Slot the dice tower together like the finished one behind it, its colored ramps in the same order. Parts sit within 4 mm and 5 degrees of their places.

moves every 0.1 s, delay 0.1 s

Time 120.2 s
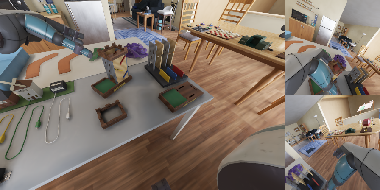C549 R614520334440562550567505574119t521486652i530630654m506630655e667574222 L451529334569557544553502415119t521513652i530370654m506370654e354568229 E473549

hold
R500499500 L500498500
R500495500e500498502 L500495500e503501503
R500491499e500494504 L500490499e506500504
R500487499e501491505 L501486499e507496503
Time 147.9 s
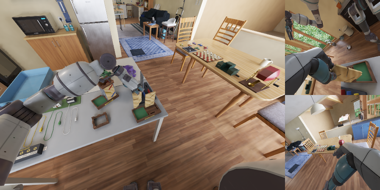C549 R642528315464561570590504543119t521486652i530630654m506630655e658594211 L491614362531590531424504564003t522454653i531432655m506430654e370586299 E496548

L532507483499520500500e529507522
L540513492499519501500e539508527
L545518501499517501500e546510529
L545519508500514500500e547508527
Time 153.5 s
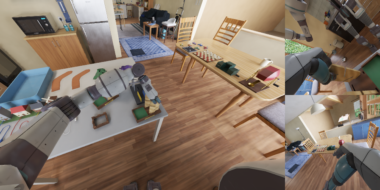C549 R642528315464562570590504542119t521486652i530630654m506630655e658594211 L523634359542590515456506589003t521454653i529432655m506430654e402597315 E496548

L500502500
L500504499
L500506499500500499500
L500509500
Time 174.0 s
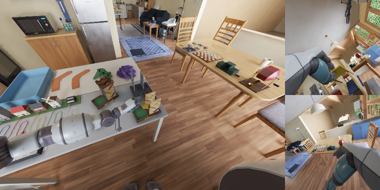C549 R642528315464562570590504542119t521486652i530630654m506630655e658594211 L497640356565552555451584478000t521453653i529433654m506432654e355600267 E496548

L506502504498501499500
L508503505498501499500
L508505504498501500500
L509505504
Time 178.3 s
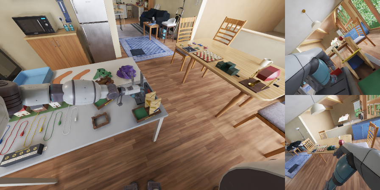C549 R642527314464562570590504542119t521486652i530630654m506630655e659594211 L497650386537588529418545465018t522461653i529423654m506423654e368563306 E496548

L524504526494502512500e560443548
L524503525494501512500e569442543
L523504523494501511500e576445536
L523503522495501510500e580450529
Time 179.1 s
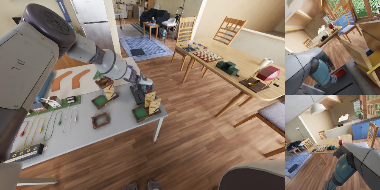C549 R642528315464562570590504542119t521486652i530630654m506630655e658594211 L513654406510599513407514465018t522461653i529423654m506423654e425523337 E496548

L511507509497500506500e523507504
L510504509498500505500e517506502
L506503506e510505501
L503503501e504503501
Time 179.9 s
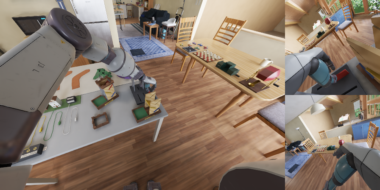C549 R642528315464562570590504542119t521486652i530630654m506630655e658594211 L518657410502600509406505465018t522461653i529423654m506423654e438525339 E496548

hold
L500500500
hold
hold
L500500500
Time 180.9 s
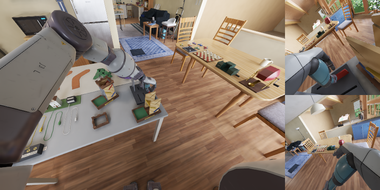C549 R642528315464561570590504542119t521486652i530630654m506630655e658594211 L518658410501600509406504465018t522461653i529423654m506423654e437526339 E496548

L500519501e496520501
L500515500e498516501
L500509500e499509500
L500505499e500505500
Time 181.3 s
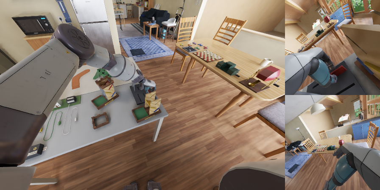C549 R642528315464562570590504542119t521486652i530630654m506630655e658594211 L518665410501600509406504465018t522461653i529423654m506423654e437534339 E496548

hold
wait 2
Lt500498500i501502500m500502500
Lt500496500i501505500m500504500
Lm500504500
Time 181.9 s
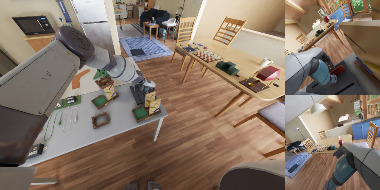C549 R642528315464562570590504542119t521486652i530630654m506630655e658594211 L518667410501600509406504465017t522461653i530423655m506423654e436535339 E496548

Lt500497500i500505500m500504500
Lt500497500i500505500m500504500
Li500505500m500504500
Lt500497500i500505500m500505500
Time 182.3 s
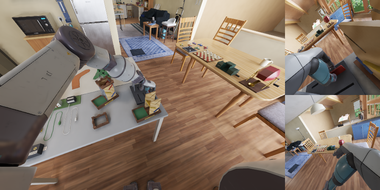C549 R642528315464562570590504542119t521486652i530630654m506630655e658594211 L518667410501600509406504465007t522457653i530429655m506429654e436535339 E496548

Lt500497500i500505500m500505500
Lt500501500i500501499m500502500
Lt500495498i499504498m500501499
Lt501488496i499508496m500502498
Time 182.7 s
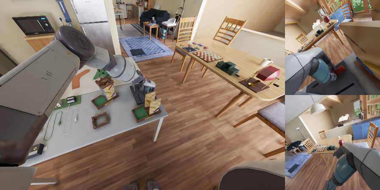C549 R642528315464561570590504542119t521486652i530630654m506630655e658594211 L518667410501600509406504465002t522455653i530433655m506433655e436535339 E496548

Lt502482494i499512495m500504497
L500496500m500505497
L500488500
L501481500500500501500
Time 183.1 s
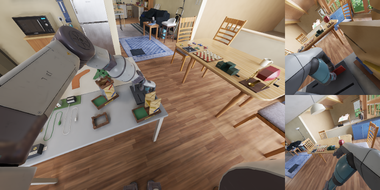C549 R642528315464562570590504542119t521486652i530630654m506630655e658594211 L518666410501600509406504465000t522453652i530433654m506433654e436535339 E496548

L502479499499500502500m501505498
L506480496498500505500e516475499
L513482492496499508500e524475499
L518484489495499511500e531477498
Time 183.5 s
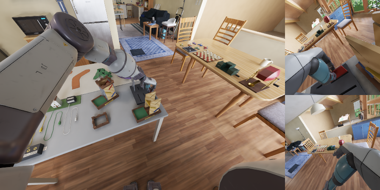C549 R642528315464562570590504542119t521486652i530630654m506630655e658594211 L519658409498600508406501465000t522453652i530433654m506433654e440526339 E496548

L523482485494499514500e538476496
L528476480493499516500e546472493
L530474476493498517500e549472491
L528473474493498518500e545478491
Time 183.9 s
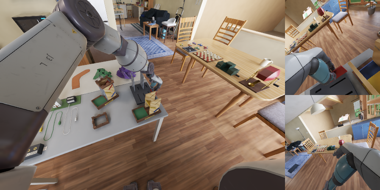C549 R642528315464562570590504542119t521486652i530630654m506630655e658594211 L528650402479598499408480465000t522453652i530433654m506433654e455515337 E496548

L525473474492498518500e538485491
L522473475492498518500e533492492
L519478477492498518500e530500493
L516482480492498517500e529508495
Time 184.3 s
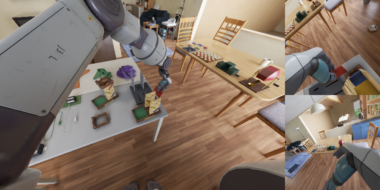C549 R642528315464562570590504542119t521486652i530630654m506630655e658594211 L537638391455588488418454466000t522453652i530433654m506433654e471508334 E496548

L513486483492499517500e528514496
L511489485492499516500e526519497
L509493487493499514500e522522498
L506493490495499512500e516521499
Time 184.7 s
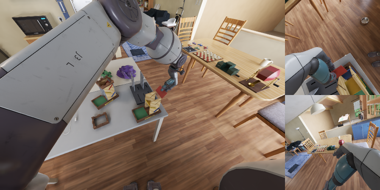C549 R642528315464562570590504542119t521486652i530630654m506630655e658594211 L541631384437575480431434470000t522453652i530433654m506433654e483513332 E496548

L504494492496499509500e511518499
L502497493497499507500e508514500
L501498497498500504500e505508500
hold
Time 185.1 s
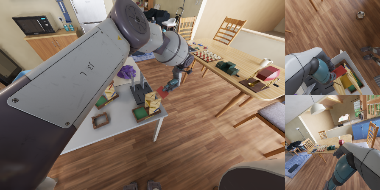C549 R642528315464562570590504542119t521486652i530630654m506630655e658594211 L543628380426562474444422474000t522453652i530433654m506433654e488520332 E496548

hold
hold
hold
hold
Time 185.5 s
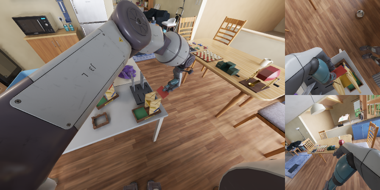C549 R642528315464561570590504542119t521486652i530630654m506630655e658594211 L543628379425561473444421475000t522453652i530433654m506433654e488521331 E496548

L497502498500499502500
L495504497500499503500e497505502
L493506497500499502500e495504502
L491506497500499501500e496499501
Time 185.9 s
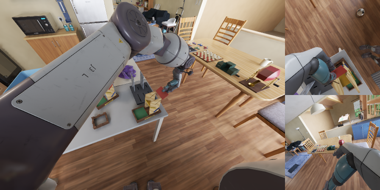C549 R642528314464562570590504542119t521486652i530630654m506630655e658594211 L542629378424559472447419475000t522453652i530433654m506433654e488522332 E496548

L490505497e498493499
L491508495e499493499
L489509494e499491499
L487510493e498490499
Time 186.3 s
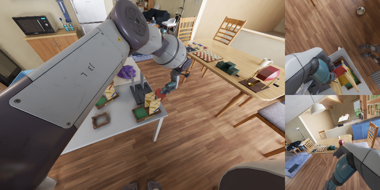C549 R642528315464562570590504542119t521486652i530630654m506630655e658594211 L538632377424559472447419474000t522453652i530433654m506433654e487520332 E496548

L485511493e497491500
L484512493e497492500
L485511494e497493500
L487510494e498494500
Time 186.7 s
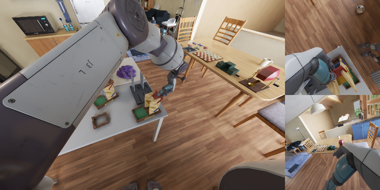C549 R642528315464561570590504543119t521486652i530630654m506630655e658594211 L532636374424558472447419474000t522453652i530434654m506433654e486516332 E496548

L490509495500500500500e498496500
L492508496e499498500
L495505498
hold
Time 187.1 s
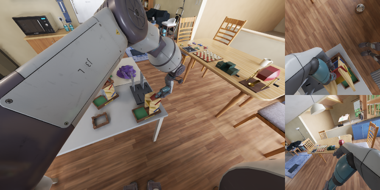C549 R642528315464561570590504542119t521486652i530630654m506630655e658594211 L529639372424558472448419474000t522453652i530434654m506433654e485514331 E496548

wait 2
Lt500492498i500505499m500503499
Lt499500500i500501500m500501500
Lt500501500i500499500m500499500
hold
Lt500500499i500499500m500498500
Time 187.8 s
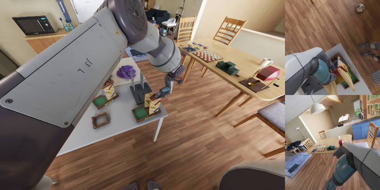C549 R642528315464562570590504542119t521486652i530630654m506630655e658594211 L529639372424558472448419474003t521456653i530433654m506432654e485514331 E496548

Li500498500
Lt500504500i500494500m500495500
Lt500507501i500492500m500493500
hold
Lt500502500
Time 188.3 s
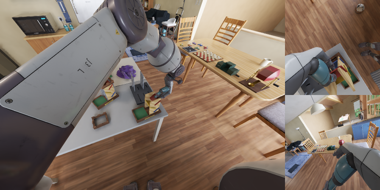C549 R642528315464561570590504542119t521486652i530630654m506630655e658594211 L528639372424558472448419474011t521459653i530427654m506427654e485514331 E496548

L504498501t500499500
L510493504m500499500e502505501
L515488507499501500500e501510502
L516488508498503500500e499514503
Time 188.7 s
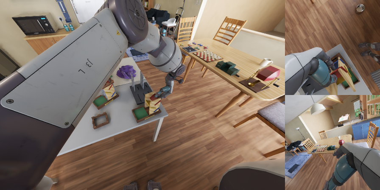C549 R642528315464562570590504542119t521486652i530630654m506630655e658594211 L530638373424558472448419474017t521461653i530424654m506424654e486515331 E496548

L513488508496507500500e498518504
L508492506493511501500e498523505
L504491507492515501500e497525505
L502492507491516501500e496528505
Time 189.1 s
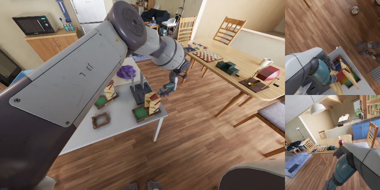C549 R642528315464562570590504542119t521486652i530630654m506630655e658594211 L535633376422557475446418482017t521461653i530424654m506423654e485522333 E496548

L500490509490516501500e496528504
L498493508490516501500e498529503
L497492508490517501500e499527501
L496490509490517501500e501525500
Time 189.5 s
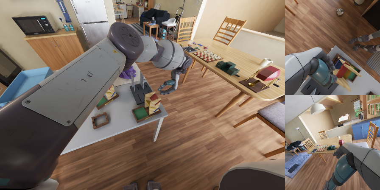C549 R642528315464562570590504542119t521486652i530630654m506630655e658594211 L536629380417554488445417509017t521461653i530424654m506423654e483534335 E496548

L495493508490517502500e503525499
L494493508490516502500e504523499
L494492509490516502500e504520498
L493493509490517501500e504519498
